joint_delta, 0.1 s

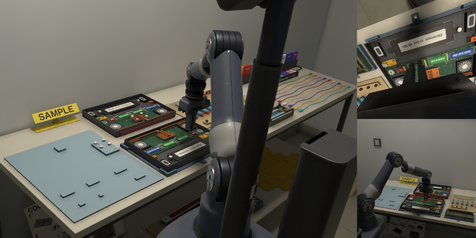R joints 37 47 69 1 63 -38, 489 -321 94, 1 0 -100, -1 100 0, 10. Torso joints 492. Base. Camera -409 768 809, 59 -67 -44, -71 -70 10

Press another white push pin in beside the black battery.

R559516471497513442496 B500500500
